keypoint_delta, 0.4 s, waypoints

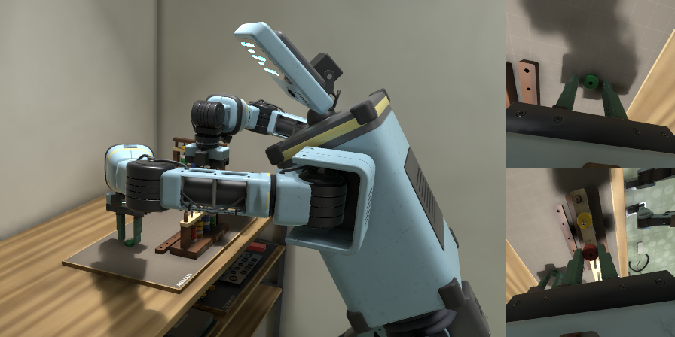R -107 412 1276, 0 100 0, 94 0 -35, 24. L -305 537 1212, 0 100 0, -94 -1 35, 38. Base. Camera 573, 1 26 96, 100 -5 0

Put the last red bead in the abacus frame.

R500532500523500492477500509 L500509500 B500500500
